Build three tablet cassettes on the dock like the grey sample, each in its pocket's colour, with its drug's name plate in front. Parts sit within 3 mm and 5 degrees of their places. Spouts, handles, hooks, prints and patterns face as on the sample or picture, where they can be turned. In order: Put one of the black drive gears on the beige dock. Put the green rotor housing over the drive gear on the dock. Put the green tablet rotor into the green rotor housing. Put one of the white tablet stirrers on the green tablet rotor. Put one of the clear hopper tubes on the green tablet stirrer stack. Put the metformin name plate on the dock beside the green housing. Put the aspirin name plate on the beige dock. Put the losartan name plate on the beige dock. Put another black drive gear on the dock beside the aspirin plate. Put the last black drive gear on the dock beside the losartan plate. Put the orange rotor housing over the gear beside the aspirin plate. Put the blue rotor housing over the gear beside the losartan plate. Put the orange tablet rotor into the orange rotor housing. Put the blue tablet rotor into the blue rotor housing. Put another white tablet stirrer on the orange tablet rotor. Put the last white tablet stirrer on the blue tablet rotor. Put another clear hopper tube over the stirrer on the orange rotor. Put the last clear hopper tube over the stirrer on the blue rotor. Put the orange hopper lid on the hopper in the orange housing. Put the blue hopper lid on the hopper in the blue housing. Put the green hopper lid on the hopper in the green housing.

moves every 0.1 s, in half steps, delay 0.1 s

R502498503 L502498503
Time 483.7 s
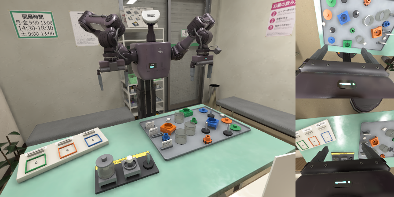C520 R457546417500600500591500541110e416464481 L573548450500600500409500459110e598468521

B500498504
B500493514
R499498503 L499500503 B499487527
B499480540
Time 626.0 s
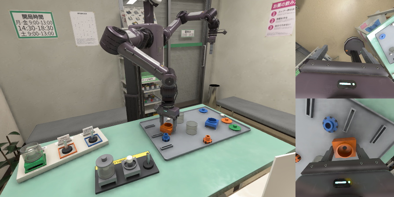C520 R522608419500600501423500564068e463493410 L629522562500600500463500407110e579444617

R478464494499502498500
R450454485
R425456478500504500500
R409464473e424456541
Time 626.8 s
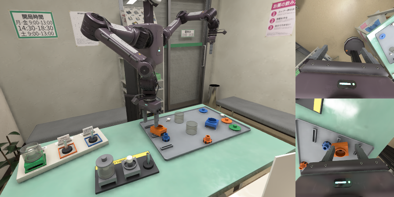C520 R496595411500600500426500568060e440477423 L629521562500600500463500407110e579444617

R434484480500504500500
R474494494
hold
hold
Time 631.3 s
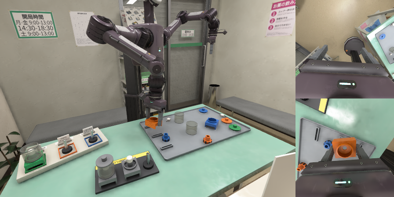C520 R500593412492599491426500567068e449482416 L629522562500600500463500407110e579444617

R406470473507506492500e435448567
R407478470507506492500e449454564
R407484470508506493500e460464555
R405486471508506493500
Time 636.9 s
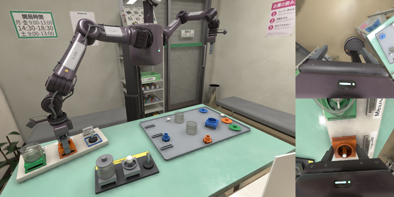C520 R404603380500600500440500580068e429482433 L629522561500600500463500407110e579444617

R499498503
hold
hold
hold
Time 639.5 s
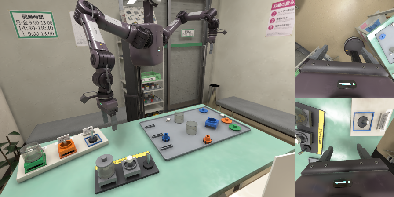C520 R458585394500600500434500575078e429463439 L629522562500600500463500407110e579443617

R602508530499494498500e513526470
R602506530499494498500e521530460
R601506532500494500500e527532455
R603508531500494500500
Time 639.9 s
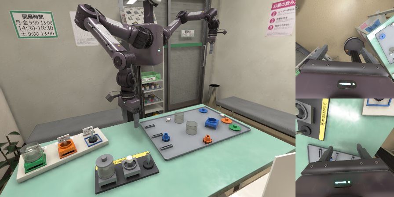C520 R481587401500600499430500572078e433469431 L629521562500600500463500407110e579443617

R605508530500494500500
R603506531500494500500
R602506530500494500500
R602506530499494498500
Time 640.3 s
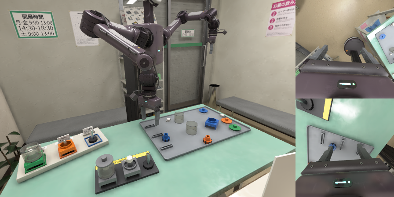C520 R501589406500600499427500569078e441475423 L629522561500600500463500407110e579443617

R603506531501494497500
R602506530500496500500
R602508530500496500500
R603508531500494500500
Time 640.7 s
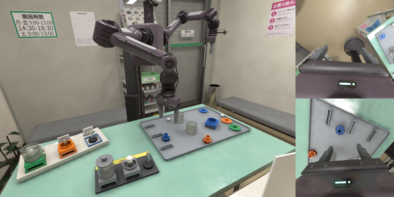C520 R524591412500600499425500566078e456486412 L629522562500600500463500407110e579443617

R601506532500494500500
R602506530500494500500
R602506530e606538493
R600506531499496498500
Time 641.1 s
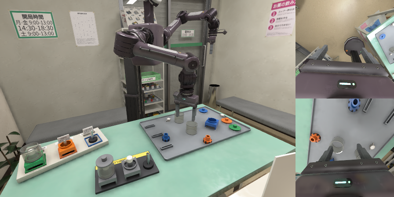C520 R547593419500600500422500562078e476498407 L629522562500600500463500407110e579443617

R602506530499494498500
R600508531e608522517
R599506529500498500500e610508523
R588504526e595504526
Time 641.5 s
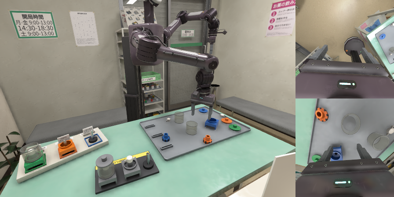C520 R570594425500600500420500560078e499504409 L629522562500600500463500407110e579443617

R571504524e579496526
R548502516
R528500509
R511500503
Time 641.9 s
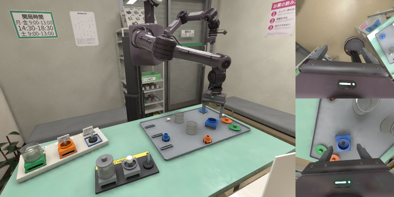C520 R585596429500600500420500560078e516503414 L629522562500600500463500407110e579444617

hold
hold
hold
hold
hold
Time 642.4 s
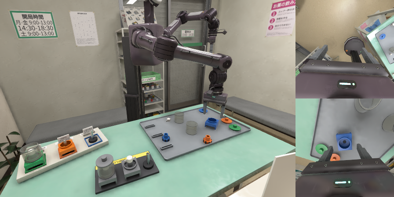C520 R586596429500600500420500560078e517503414 L629522562500600500463500407110e579444617

hold
R496500500
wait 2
R498498501
hold
R498502501500500500494
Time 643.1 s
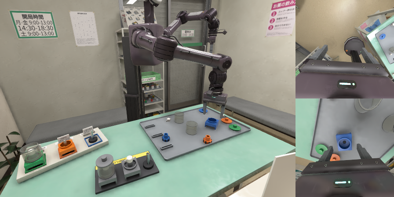C520 R586596429500600500420500560078e517503414 L629522562500600500463500407110e579444617

R498512501
R496524500
R496538500
R498542501
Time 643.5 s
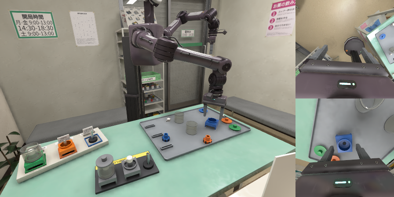C520 R585600429500600500420500560072e517505415 L629522562500600500463500407110e579444617

R498536501
R498526501
R498516501
R498508501
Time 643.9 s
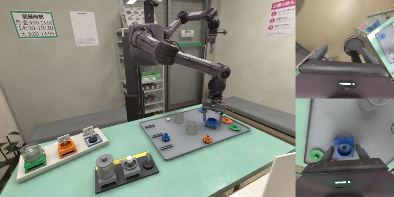C520 R585608429500600500420500560072e519508416 L629522562500600500463500407110e579444617

hold
hold
hold
R498498501499498498478
hold
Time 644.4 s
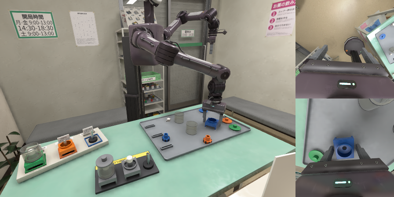C520 R586608429500600500420500560072e519509417 L629522562500600500463500407110e579444617

hold
hold
hold
hold
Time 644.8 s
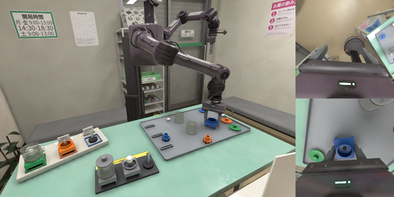C520 R586608429501600500419501559058e518509417 L629522562500600500463500407110e579444617

R497492502
R496478500
R486458499500498500490
R467438494500494500500
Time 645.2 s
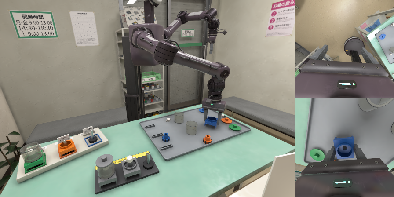C520 R585604429501600500419501559058e516507415 L629522562500600500463500407110e579444617

R444430490500490500500
R420438485501484502500
R405454483501480502500
R400468481500478500500
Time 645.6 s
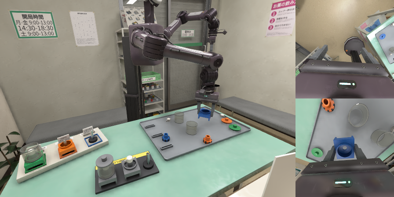C520 R571592426500600500414501551058e505502410 L629522562500600500463500407110e579444617

R397480480500476500500
R394488480501474502500
R394490480499474503500
R395490481498472501500
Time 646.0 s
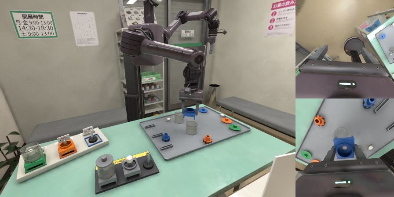C520 R549588421500600500406500534058e483496406 L629522562500600500463500407110e579444617

R395490481500472500500
R395490481500472500500
R392492481500472500500
R394492480500470500500e409468542
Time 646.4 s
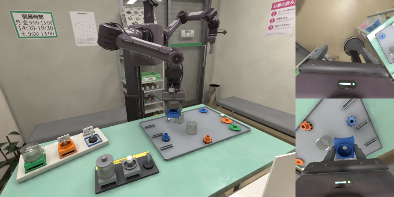C520 R526586417501600499401501513058e460489411 L629522562500600500463500407110e579444617

R395490481501470502500e411470550
R398490482500472500500e420470557
R395490481500470500500e425466563
R394490480500470500500e436464566
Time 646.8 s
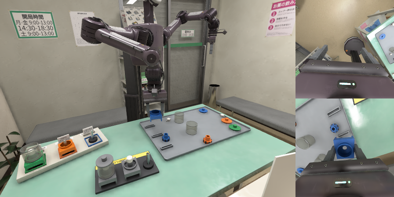C520 R502584412501600500400501491058e440481422 L629522562500600500463500407110e579443617

R395490481500472500500e445462566
R395490481498472501500e456464564
R395492481498472501500e462464563
R395492481500472500500e473468557
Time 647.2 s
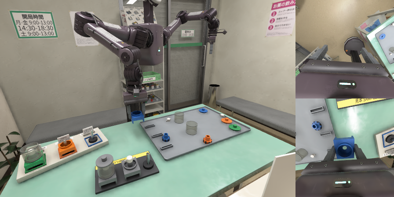C520 R476582407500600499406500467057e425471441 L629522562500600500463500407110e579444617

R394490480500472500500e480468550
R394490480498474501500e484472546
R393492482498476501500e491474537
R395494481500476500500e496478525
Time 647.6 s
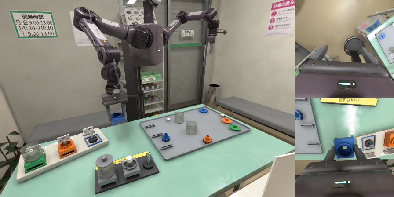C520 R456581403500600499413500451057e421466450 L629522562500600500463500407110e579443617

R395500481500480500500e507476508
R398508482498488501500e513474495
R410518484499492503500e510494485
R436534488
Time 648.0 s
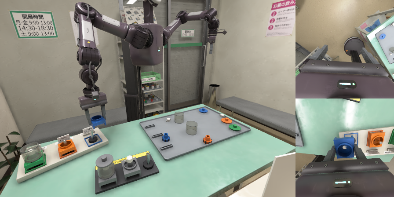C520 R433582398500600499420500440057e422460453 L629522562500600500463500407110e579443617

R462540494
R484530500
R497516502
R502508503
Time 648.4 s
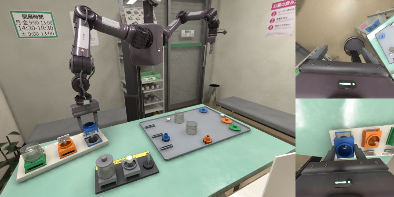C520 R426590396500600500421499439057e422465449 L629521561500600500463500407110e579444617

hold
R499500503
hold
hold
hold
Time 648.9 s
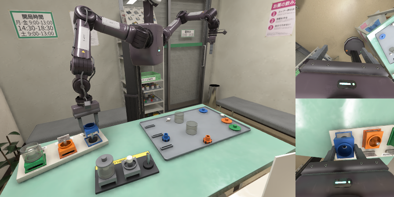C520 R426590397500600499420499439057e422465448 L629522562500600500463500407110e579444617

R499498503499500498500
hold
R500498504
R500500504
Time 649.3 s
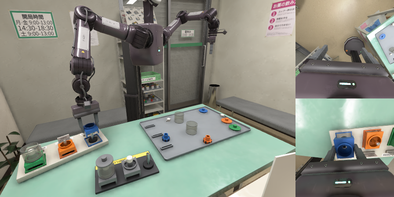C520 R426590397500600499420500439057e422465449 L629522562500600500463500407110e579444617

R500504504
R502508503
R499510503
R498510501
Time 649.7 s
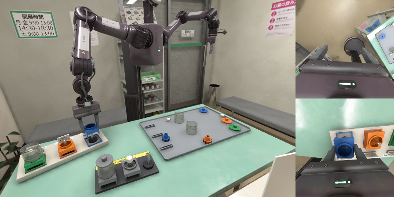C520 R427592397500600499420500439057e422466448 L629522562500600500463500407110e579444617

R499508503
R499508503
R499508503
R498510501
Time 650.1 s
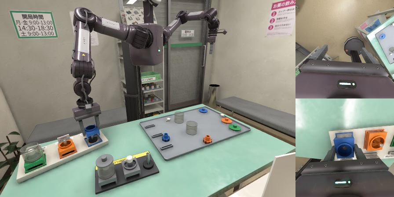C520 R427594397500600499420500439057e422467447 L629522561500600500463500407110e579444617

R499510503
R499508503
R499508503
R499510503
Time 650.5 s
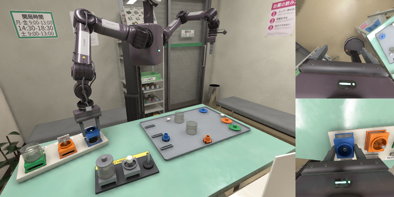C520 R427596397500600499420500439057e422469446 L629522561500600500463500407110e579444617

R499510503
R498508501
R498508501
R499510503
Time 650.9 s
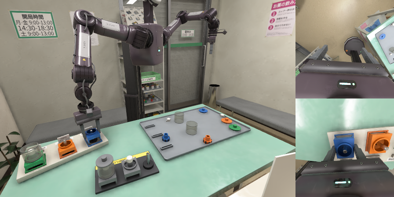C520 R427599397500600499420500439057e423471445 L629522562500600500463500407110e579444617

R500510504e497512499
R499508503
R498508501
R499508503
